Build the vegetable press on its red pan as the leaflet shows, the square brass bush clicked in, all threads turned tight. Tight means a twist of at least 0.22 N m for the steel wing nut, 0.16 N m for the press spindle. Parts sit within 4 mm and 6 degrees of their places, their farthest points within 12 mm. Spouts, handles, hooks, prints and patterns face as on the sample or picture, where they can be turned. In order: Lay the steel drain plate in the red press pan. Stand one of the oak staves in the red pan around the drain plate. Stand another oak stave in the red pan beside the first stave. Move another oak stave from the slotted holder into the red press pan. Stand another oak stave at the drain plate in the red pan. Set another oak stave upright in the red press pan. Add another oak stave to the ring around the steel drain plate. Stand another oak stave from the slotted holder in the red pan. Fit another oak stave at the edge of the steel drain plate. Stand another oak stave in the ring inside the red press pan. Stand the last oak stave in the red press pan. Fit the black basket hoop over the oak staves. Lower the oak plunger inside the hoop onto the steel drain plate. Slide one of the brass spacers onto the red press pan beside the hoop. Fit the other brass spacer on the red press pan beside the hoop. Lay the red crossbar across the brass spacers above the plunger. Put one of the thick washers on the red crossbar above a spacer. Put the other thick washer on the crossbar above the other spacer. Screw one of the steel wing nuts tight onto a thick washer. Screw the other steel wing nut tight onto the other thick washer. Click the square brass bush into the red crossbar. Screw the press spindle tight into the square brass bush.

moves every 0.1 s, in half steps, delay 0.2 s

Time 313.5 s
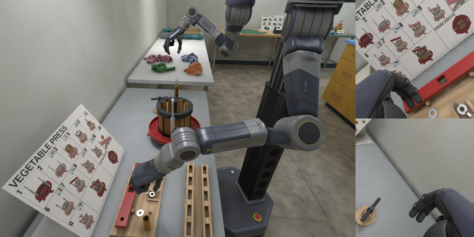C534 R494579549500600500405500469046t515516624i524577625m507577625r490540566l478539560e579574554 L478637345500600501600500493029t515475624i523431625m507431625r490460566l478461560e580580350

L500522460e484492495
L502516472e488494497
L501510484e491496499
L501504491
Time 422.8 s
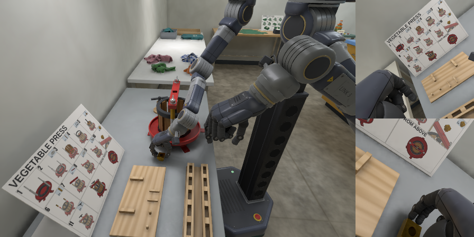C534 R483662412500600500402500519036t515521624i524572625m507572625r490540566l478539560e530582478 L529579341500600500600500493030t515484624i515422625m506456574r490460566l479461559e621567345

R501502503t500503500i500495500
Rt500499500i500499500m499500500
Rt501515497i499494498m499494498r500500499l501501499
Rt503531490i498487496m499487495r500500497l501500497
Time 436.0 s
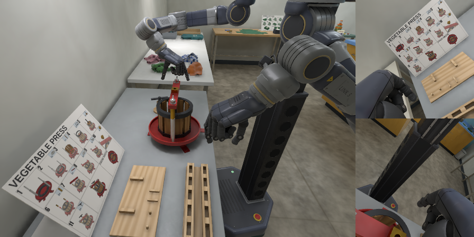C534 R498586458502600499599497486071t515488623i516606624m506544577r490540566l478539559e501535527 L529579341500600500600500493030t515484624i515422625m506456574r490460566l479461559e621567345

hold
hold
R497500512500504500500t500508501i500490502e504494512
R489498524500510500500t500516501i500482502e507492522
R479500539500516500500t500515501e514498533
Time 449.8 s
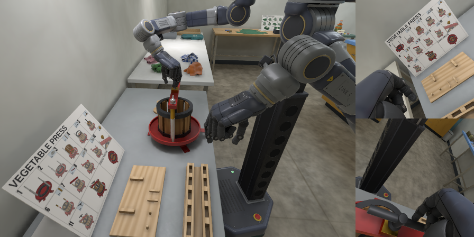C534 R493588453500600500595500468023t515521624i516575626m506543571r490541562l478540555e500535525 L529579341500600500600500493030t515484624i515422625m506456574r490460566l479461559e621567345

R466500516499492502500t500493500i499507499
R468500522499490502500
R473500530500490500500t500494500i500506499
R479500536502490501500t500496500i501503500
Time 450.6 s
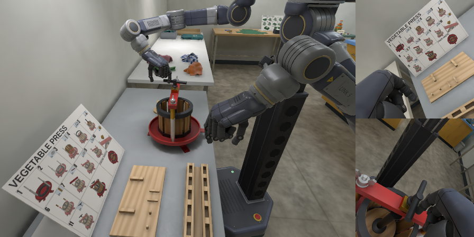C534 R480589460500600500598500482043t515508624i514590624m506543574r490540566l479539559e498533521 L529579341500600500600500493030t515484624i515422625m506456574r490460566l479461559e621567345

R529500529500490500500t500494500i502506500
R535500516500490500500t500495500i502507500
R540500505t500495500i502508499
R540500493t500495500i501508499
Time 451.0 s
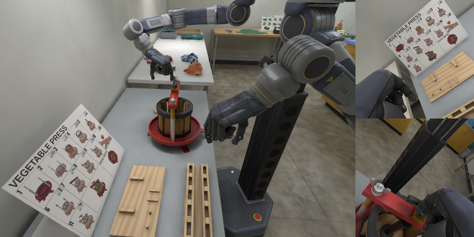C534 R483589467500600500599500488050t515503624i515593626m506543574r490540566l479539559e500532527 L529579341500600500600500493030t515484624i515422625m506456574r490460566l479461559e621567345

R535500480t500495500i500507498
R529500467t500497500e494502484
R518500454i499503499e488500468
R505500446e485502457
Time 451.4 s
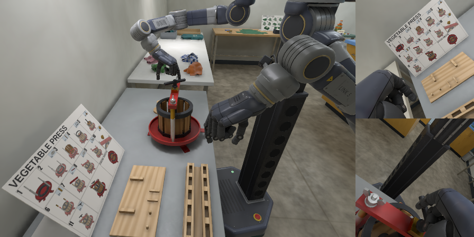C534 R490589466500600500600500491061t515496624i517601625m506543574r490540566l479539559e501534529 L529579342500600500600500493030t515484624i515422625m506456574r490460566l479461559e621567345

R485500447i498500500e484498448
R466500456i498498501e484496444
R453500476i498496501e489494455
R446500498i498495501e493494467
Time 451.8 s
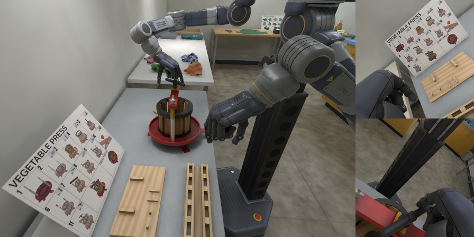C534 R491589455500600500600500491064t515495624i516604624m506543574r490540566l479539559e498533520 L529579341500600500600500493030t515484624i515422625m506456574r490460566l479461559e621567345

R448500521i499494501e497494483
R457500539i500495501e501496503
R476502554i500495501e503496524
R496502560e509496542
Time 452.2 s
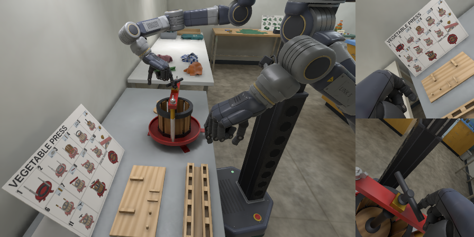C534 R480589453501600500600499491062t515495624i514602625m506543574r490540566l479539559e497532512 L529579341500600500600500493030t515484624i515422625m506456574r490460566l479461559e621567345

R520500556i501497501
R539500547i502499501
R552500527
R558500507i502501500
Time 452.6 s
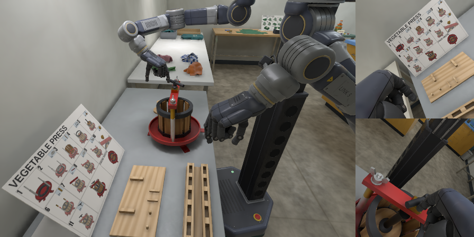C534 R479590465500600500600500490060t515495624i513596626m506543574r490540566l479539559e500532524 L529579341500600500600500493030t515484624i515422625m506456574r490460566l479461559e621567345

R556500484i502503500e503502509
R546500466i501504499
R527500451i500505499
R509500443
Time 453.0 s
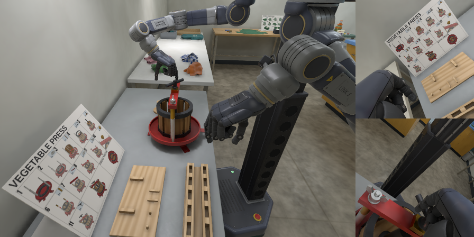C534 R489590466500600500600500491059t515495624i516595627m506543574r490540566l479539559e501533529 L529579342500600500600500493030t515484624i515422625m506456574r490460566l479461559e621567345

R485500447i499505498
R465500458i498504498
R452500475i498504498e487492451
R446500495i498503498e491488463
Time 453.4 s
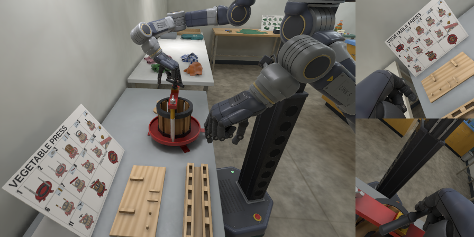C534 R491590455500600500600500491061t515495624i517598626m506543574r490540566l479539559e499535520 L529579341500600500600500493030t515484624i515422625m506456574r490460566l479461559e621567345

R448502521i499503497e495490482
R456502541e499492502
R476500554i500502497
R496500560
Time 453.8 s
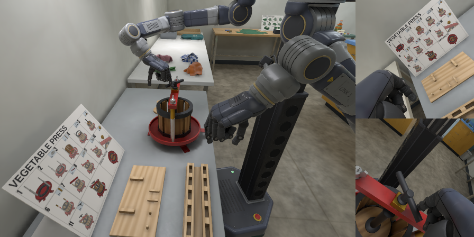C534 R480590453501600500600499491062t515495624i514600625m506543574r490540566l479539559e497533512 L529579341500600500600500493030t515484624i515422625m506456574r490460566l479461559e621567345

R520500556i501500500
R539498547i502500501
R553500528i502499502e515502546
R559502508i502500502e512502532
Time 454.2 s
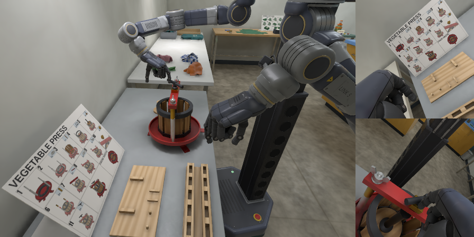C534 R478591464500600500600500490063t515495624i513601623m506543574r490540566l479539559e499533521 L529579341500600500600500493030t515484624i515422625m506456574r490460566l479461559e621567345

R554500483e505506511
R545500465e498508492
R528500458i500501500e490504475
R511500462500502500500t500501500i499499500
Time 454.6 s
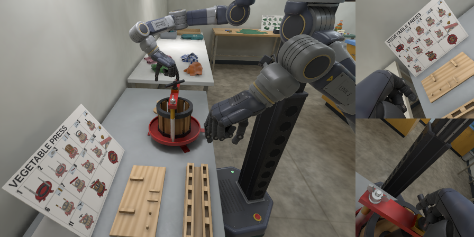C534 R489591466500600500600500491061t515495624i516599625m506543574r490540566l479539559e501534528 L529579342500600500600500493030t515484624i515422625m506456574r490460566l479461559e621567345

R509500479500510500500t500506501i499494501m500500499
R517500497500520500500t500511502i499489502m500500497r500500497l500500498
R525500502497528501500t500517502i500484502
R526498500497538501500t500511501i500489501m500500497r500500497l501500497
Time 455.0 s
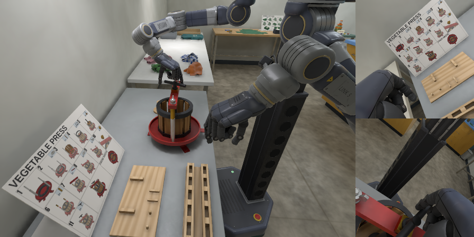C534 R493591458500600501599500488059t515496624i516598626m506543574r490540566l479539559e500535525 L529579341500600500600500493030t515484624i515422625m506456574r490460566l479461559e621567345

R517500499500556500500t500509500i500491500m500500497r500500497l501501497e526510551
R507500500500574500500t501507499i500493499m500500497r500500497e536510562
R503500502500584500500t501508499i500494499m500500497r500500497l500500498
R502498504499586502500t501508499i500494499m500500497r500500497l500500498e550508569
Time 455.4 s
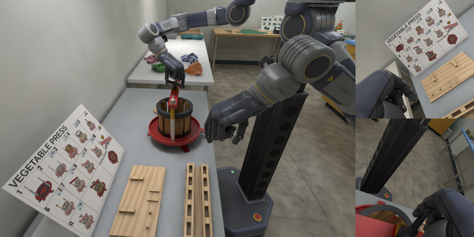C534 R497591458500600500591500459038t514510626i516583628m506544571r490540562l479539556e504537534 L529579341500600500600500493030t515484624i515422625m506456574r490460566l479461559e621567345

R502498504497584501500t501502499i500499499m500500497l500500498
R503498502498580499500t502497500i499504500m500500497r500501497l500501498e547496555
R503498499500566500500t503494500i499506500m500500497l500501498
R502498501500550500500t504493500i498507499m500501498r499501499l500501499
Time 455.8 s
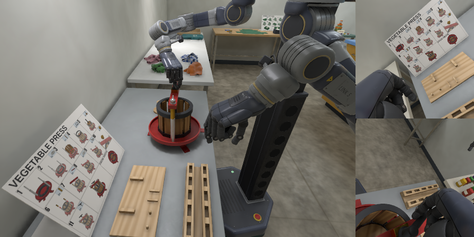C534 R497592458499600500550500413030t512516625i517578627m506544567r491540559l479540554e515539548 L529579341500600500600500493030t515484624i515422625m506456574r490460566l479461559e621567345

R502498501500536500500t505493500i499507499m500501500r499501501
R502498501500528500500t505494500i498507499m500500503r499501502l500500502
Rt507495500m500500504r500500503l500499503
Rt508495501i497507500m500499504r500500503
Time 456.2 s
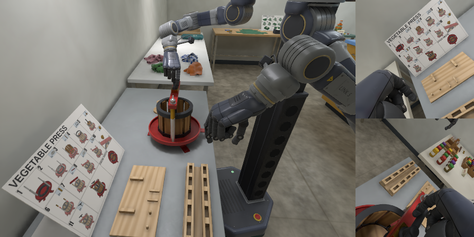C534 R498591458500600500513500401038t509510624i517582626m506544564r490541557l479541552e521538555 L529579341500600500600500493030t515484624i515422625m506456574r490460566l479461559e621567345

R499498502499504502500t509495501m500500503r500499503l501499502
Rm500500503l501500502
Ri497505499r500500502
R500498500500502500500t508496500i498505499l500500502
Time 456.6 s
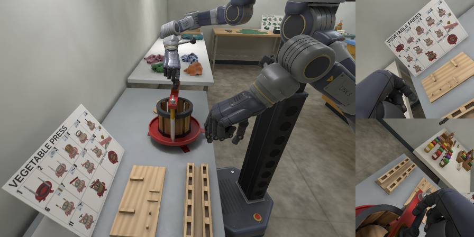C534 R498591458500600500508500400042t507507624i518585627m506544569r490541561l478540555e522537555 L529579342500600500600500493030t515484624i515422625m506456574r490460566l479461559e621566345

R500498500500488500500t508495500i498506499m500500502r500500502e492496494
R500498500500474500500t508493500i498508499m500500503r500500502l500500502
R502498501500468500500t506493500i498507499m500500503r500499503
R503498502500468500500i498505499r500500502
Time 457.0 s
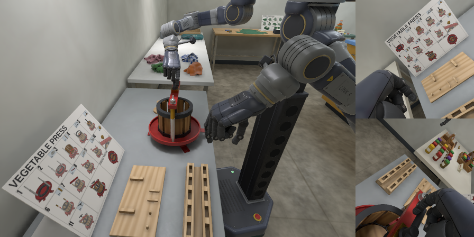C534 R498591458500600500512500401046t509505624i518588626m506544571r490541563l478540557e521537555 L529579342500600500600500493030t515484624i515422625m506456574r490460566l479461559e621567345

R503482502500480500500r500499501l500499501
R503466502i499501500e492484497
R503460502500498500500e493474500
R503464502
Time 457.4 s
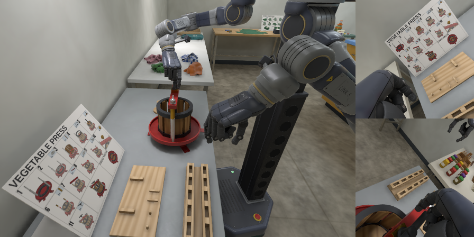C534 R497590458500600500532500405056t515498624i516595625m506544574r490540566l478540559e518538552 L528579341500600500600500493030t515484624i515422625m506456574r490460566l479461559e621567345

R502476501
hold
hold
hold
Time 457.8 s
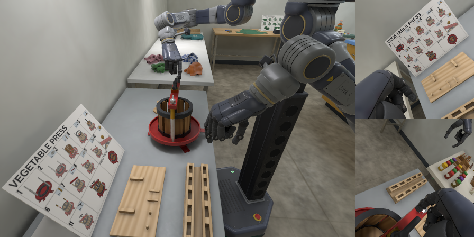C534 R498582458500600500533500406057t515498624i515596625m506544574r490540566l478539559e517534552 L529579341500600500600500493030t515484624i515422625m506456574r490460566l479461559e621567345

R502484501
R503470502t500496500i500503500
R503472509i500504500
R504482519i500503500
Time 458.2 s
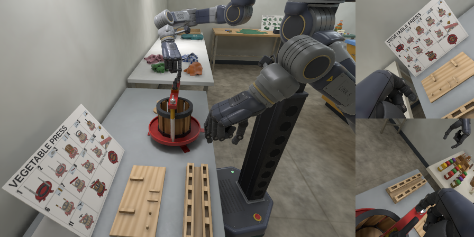C534 R497580458500600500533500406057t515498624i515596625m506544574r490540566l478539559e517533552 L529579341500600500600500493030t515484624i515422625m506456574r490460566l479461559e621567345

R506484542e527494528
R509484566e546492542
R513478585e562494551
R519470594e573494553
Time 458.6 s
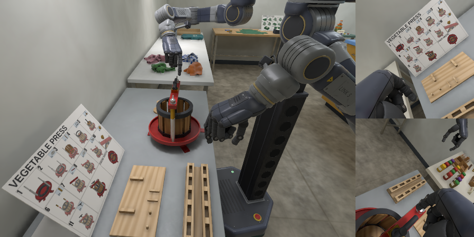C534 R498576465499600500533500406063t515494624i515599625m506544574r490540566l478539559e520531555 L529579341500600500600500493030t515484624i515422625m506456574r490460566l479461559e621567345

R522470591e571494545
R522472584501500498500e568492538
R520476571
R518480560
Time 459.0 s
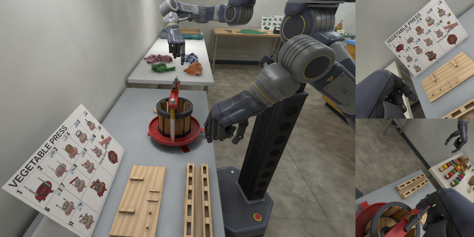C534 R502569486499600500533500406063t515494624i515599625m506544574r490540566l478539559e539530568 L529579342500600500600500493030t515484624i515422625m506456574r490460566l479461559e621567345

R515484550
R513486542
R510490528e523494508
R507494519e514494504
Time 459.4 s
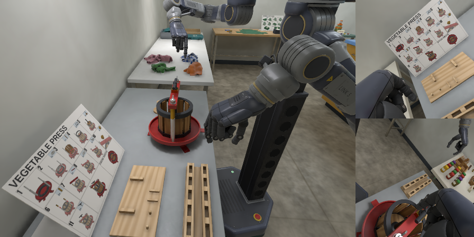C534 R505566497500600500533500406063t515494624i515599625m506544574r490540566l478539559e547530571 L529579342500600500600500493030t515484624i515422625m506456574r490460566l479461559e621567345

Re506496502
hold
hold
hold
